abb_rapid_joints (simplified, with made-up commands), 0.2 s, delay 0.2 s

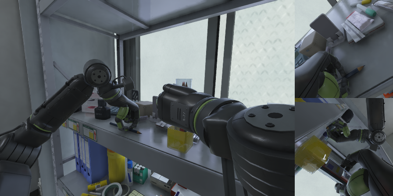R joints 144 10 -96 109 -147 41 -161, 401 189 1438, 96 26 9, -26 97 0, 32, tips 15 23 124, 24 69 125, 6 70 125, -10 43 56, -22 42 51. L joints 134 71 -83 100 94 -103 30, 399 379 1318, 0 1 -100, -100 -1 0, 0, tips 18 -35 106, 19 -54 108, 6 -44 68, -10 -41 60, -21 -40 55. Torso joints 464. Camera 95 60 1494, 78 61 -14, 62 -79 0
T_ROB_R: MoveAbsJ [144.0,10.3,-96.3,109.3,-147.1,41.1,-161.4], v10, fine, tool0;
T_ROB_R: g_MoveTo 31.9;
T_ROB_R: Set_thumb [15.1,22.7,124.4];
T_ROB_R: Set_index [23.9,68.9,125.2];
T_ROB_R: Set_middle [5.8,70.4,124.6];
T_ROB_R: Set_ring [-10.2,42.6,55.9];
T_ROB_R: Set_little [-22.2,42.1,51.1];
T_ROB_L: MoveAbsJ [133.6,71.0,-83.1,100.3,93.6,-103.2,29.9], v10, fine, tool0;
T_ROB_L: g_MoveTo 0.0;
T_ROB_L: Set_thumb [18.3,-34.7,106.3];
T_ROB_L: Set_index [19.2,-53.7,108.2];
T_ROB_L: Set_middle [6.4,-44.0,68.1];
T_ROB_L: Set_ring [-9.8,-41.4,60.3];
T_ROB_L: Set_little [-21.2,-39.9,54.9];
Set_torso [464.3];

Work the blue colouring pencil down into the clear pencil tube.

T_ROB_R: MoveAbsJ [144.0,10.4,-96.3,109.4,-147.1,41.1,-161.4], v10, fine, tool0;
T_ROB_R: g_MoveTo 17.3;
T_ROB_R: Set_thumb [15.9,33.8,122.3];
T_ROB_R: Set_index [23.4,63.1,124.3];
T_ROB_R: Set_middle [5.6,66.7,123.5];
T_ROB_R: Set_ring [-10.3,42.9,55.9];
T_ROB_R: Set_little [-21.8,42.2,51.0];
T_ROB_L: MoveAbsJ [134.2,68.8,-82.3,99.7,94.1,-104.3,31.2], v80, fine, tool0;
T_ROB_L: g_MoveTo 13.2;
T_ROB_L: Set_thumb [17.8,-26.6,106.3];
T_ROB_L: Set_index [17.8,-65.7,108.1];
T_ROB_L: Set_middle [6.4,-44.0,71.8];
T_ROB_L: Set_ring [-9.8,-39.9,63.4];
T_ROB_L: Set_little [-21.3,-39.4,57.5];
